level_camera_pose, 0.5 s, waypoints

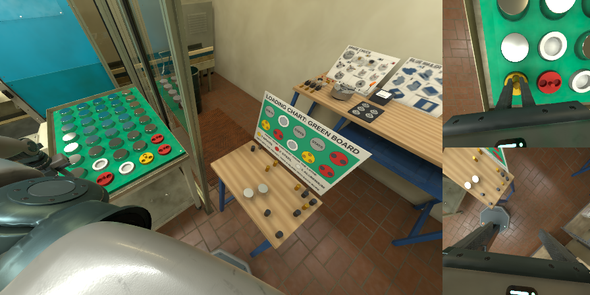R 445 278 25, 0 100 0, 91 0 -42, 128. L -717 683 348, 1 100 0, 73 -1 69, 19. Base. Head 25 50. Camera 763, 0 77 64, 100 0 0
R611569256500600500591500458128 L321671337501600500573499569019 B500500500 E500500

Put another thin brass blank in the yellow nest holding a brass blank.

L321674337501600500573499569000
